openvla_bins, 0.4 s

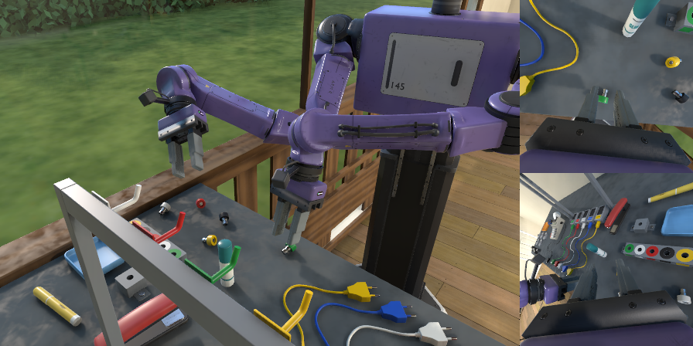R -145 -12 775, 18 90 -40, -87 33 36, 36. L 53 120 767, -22 93 30, -71 -36 60, 30. Camera 548, -1 -86 -51

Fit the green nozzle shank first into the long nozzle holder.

128 128 128 128 128 128 99 126 135 130 126 135 133 81
